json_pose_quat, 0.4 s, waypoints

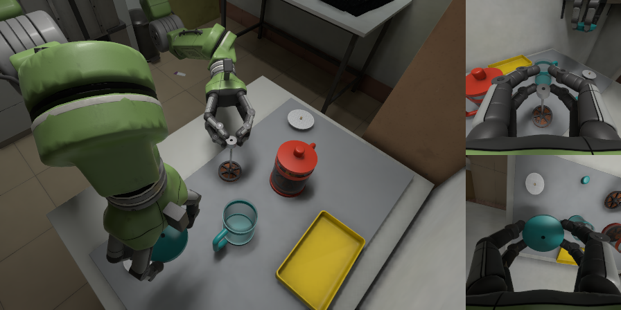R 671 -231 215, 0 0 -100, -26 97 0, 54, tips 19 -35 146, 18 35 146, -18 35 146, -18 -36 146. L 582 4 165, 77 -59 -24, -61 -79 0, 11, tips 18 14 145, 18 -13 145, -18 -17 147, -18 18 146. Base. Camera 825 -265 600, -39 44 -81, 71 70 4
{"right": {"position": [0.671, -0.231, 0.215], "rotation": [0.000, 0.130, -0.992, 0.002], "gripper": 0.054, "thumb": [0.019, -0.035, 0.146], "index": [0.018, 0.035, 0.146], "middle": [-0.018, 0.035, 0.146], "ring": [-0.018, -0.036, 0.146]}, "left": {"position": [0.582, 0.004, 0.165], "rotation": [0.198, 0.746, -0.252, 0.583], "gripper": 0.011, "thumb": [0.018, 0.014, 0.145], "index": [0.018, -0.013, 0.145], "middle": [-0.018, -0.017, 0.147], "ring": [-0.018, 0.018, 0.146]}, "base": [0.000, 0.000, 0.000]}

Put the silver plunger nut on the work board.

{"right": {"gripper": 0.039, "thumb": [0.019, -0.028, 0.145], "index": [0.018, 0.023, 0.144], "middle": [-0.018, 0.023, 0.144], "ring": [-0.018, -0.023, 0.144]}, "left": {"position": [0.597, 0.105, 0.147], "rotation": [0.104, 0.776, -0.132, 0.607], "thumb": [0.018, 0.015, 0.146], "middle": [-0.018, -0.011, 0.145], "ring": [-0.018, 0.012, 0.145]}}
